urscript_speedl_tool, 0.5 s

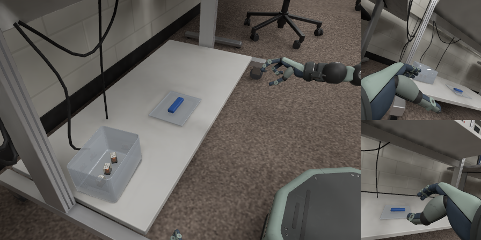R 305 485 814, -80 60 -2, -38 -49 78, 46, tips 13 10 104, 20 69 105, 5 69 105, -8 34 56. L 40 615 297, 11 14 98, 96 25 -15, 81, tips 13 10 103, 18 -89 104, 3 -89 105, -11 -90 102. Camera 891, 0 64 76, 100 0 0

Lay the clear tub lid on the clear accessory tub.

speedl(in_tool([-0.053, -0.040, 0.049, 0.00, 0.00, 0.00]), a=5) # right
rq_move(110) # right
set_thumb([0.000, 0.000, 0.000]) # right
set_index([0.000, 0.000, 0.000]) # right
set_middle([0.000, 0.000, 0.000]) # right
set_ring([0.000, 0.000, 0.000]) # right
speedl(in_tool([-0.081, 0.022, 0.010, 0.00, 0.00, 0.00]), a=5) # left
rq_move(0) # left
set_thumb([0.000, 0.000, 0.000]) # left
set_index([0.000, 0.000, 0.000]) # left
set_middle([0.000, 0.000, 0.000]) # left
set_ring([0.000, 0.000, 0.000]) # left
